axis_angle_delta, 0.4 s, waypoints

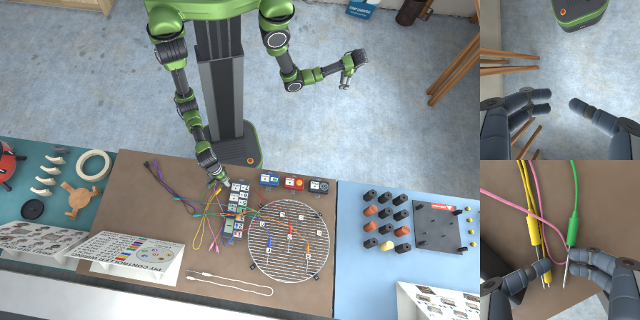R 494 -128 859, -5 -5 -100, -75 -66 7, 22, tips 0 -20 129, 12 19 130, -12 20 131. L 98 664 955, 24 -18 -96, -91 30 -28, 23, tips 0 21 129, 12 -20 131, -12 -19 131. Base. Camera 1066 -130 2389, -40 8 -91, 21 98 0

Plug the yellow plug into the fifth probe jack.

right position: -1.1 1.3 -0.1; rotation: -0.81 0.47 0.35 0.1; gripper: 2.3; thumb: 0.0 -0.1 0.0; index: 0.0 0.0 0.1; middle: 0.0 0.0 0.0
left position: 0.0 0.0 0.0; rotation: -0.94 0.35 -0.05 0.1; thumb: 0.0 0.1 0.1; index: 0.0 -0.1 0.0; middle: 0.0 -0.1 0.0
base: 0.0 0.0 0.0
